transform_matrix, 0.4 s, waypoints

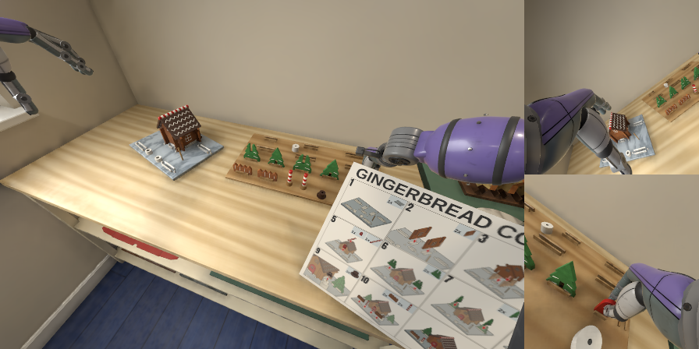R 425 -530 57, 1 0 -100, 72 -70 0, 0, tips 15 37 125, 16 57 126, 6 44 74, -10 40 66. L 650 151 374, 17 -20 -97, -63 74 -26, 96, tips 15 12 123, 21 -106 124, 4 -106 125, -13 -107 122. Base. Camera 161 -34 512, 64 -30 -71, -43 -91 0
right matrix: 0.695 0.719 0.006 0.425 0.719 -0.695 0.000 -0.530 0.004 0.004 -1.000 0.057; gripper: 0.000; thumb: 0.015 0.037 0.125; index: 0.016 0.057 0.126; middle: 0.006 0.044 0.074; ring: -0.010 0.040 0.066
left matrix: -0.762 -0.626 0.167 0.650 -0.648 0.735 -0.200 0.151 0.002 -0.261 -0.965 0.374; gripper: 0.096; thumb: 0.015 0.012 0.123; index: 0.021 -0.106 0.124; middle: 0.004 -0.106 0.125; ring: -0.013 -0.107 0.122
base: 0.000 0.000 0.000

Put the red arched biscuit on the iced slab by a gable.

right matrix: 0.695 0.719 -0.002 0.425 0.719 -0.695 0.002 -0.531 0.000 -0.003 -1.000 0.060; thumb: 0.016 0.048 0.120; index: 0.018 0.047 0.122; middle: 0.006 0.044 0.070; ring: -0.010 0.040 0.062
left matrix: -0.759 -0.629 0.169 0.650 -0.651 0.733 -0.196 0.150 0.000 -0.258 -0.966 0.374
